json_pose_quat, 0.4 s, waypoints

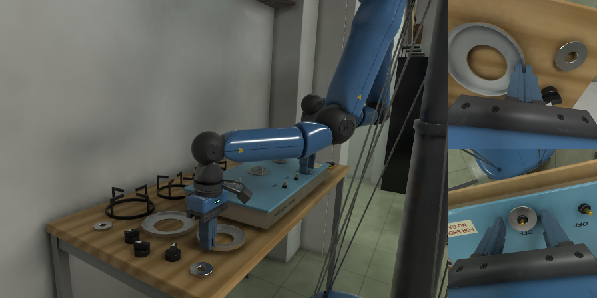R 256 -34 93, 0 0 -100, 22 98 0, 59. L 414 486 25, 0 0 -100, 21 98 0, 4. Base. Camera 143 1095 394, 35 -91 -22, -93 -36 2
{"right": {"position": [0.256, -0.034, 0.093], "rotation": [0.001, 0.109, 0.994, -0.001], "gripper": 0.059}, "left": {"position": [0.414, 0.486, 0.025], "rotation": [0.002, 0.105, 0.994, -0.001], "gripper": 0.004}, "base": [0.000, 0.000, 0.000]}

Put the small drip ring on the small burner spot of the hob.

{"right": {"position": [0.271, -0.088, 0.131], "rotation": [0.001, 0.317, 0.948, 0.000], "gripper": 0.041}, "left": {"position": [0.412, 0.466, 0.099], "rotation": [0.002, 0.105, 0.994, -0.002], "gripper": 0.000}}
